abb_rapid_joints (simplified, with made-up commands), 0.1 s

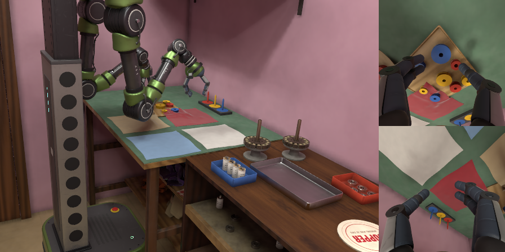R joints -25 7 132 -40 -102 -135, 485 -115 983, 20 2 -98, -77 62 -15, 49, tips 0 -34 145, 12 33 146, -12 33 146. L joints 7 -14 138 -19 -88 -155, 386 293 887, 0 0 -100, 80 61 0, 67, tips 0 42 146, 12 -42 147, -12 -42 147. Torso joints 586. Base. Camera -405 -1582 1445, 47 81 -35, 87 -48 6
T_ROB_R: MoveAbsJ [-25.4,6.7,132.0,-39.7,-102.1,-134.8], v10, fine, tool0;
T_ROB_R: g_MoveTo 49.4;
T_ROB_R: Set_thumb [0.0,-33.6,145.0];
T_ROB_R: Set_index [11.5,32.9,146.5];
T_ROB_R: Set_middle [-11.5,32.9,146.5];
T_ROB_L: MoveAbsJ [6.7,-14.3,137.5,-19.1,-87.7,-154.8], v10, fine, tool0;
T_ROB_L: g_MoveTo 67.3;
T_ROB_L: Set_thumb [0.0,42.5,145.5];
T_ROB_L: Set_index [11.5,-41.9,146.6];
T_ROB_L: Set_middle [-11.5,-41.9,146.6];
Set_torso [585.6];
Set_base [0.0,0.0,0.0];

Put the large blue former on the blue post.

T_ROB_R: g_MoveTo 49.8;
T_ROB_R: Set_thumb [0.0,-33.8,145.0];
T_ROB_R: Set_index [11.5,33.4,146.8];
T_ROB_R: Set_middle [-11.5,33.4,146.8];
T_ROB_L: MoveAbsJ [6.3,-16.5,134.3,-20.4,-82.7,-151.3], v150, fine, tool0;
T_ROB_L: g_MoveTo 65.4;
T_ROB_L: Set_thumb [0.0,43.5,145.5];
T_ROB_L: Set_index [11.5,-42.9,146.6];
T_ROB_L: Set_middle [-11.5,-42.9,146.6];
Set_base [0.1,0.0,0.0];
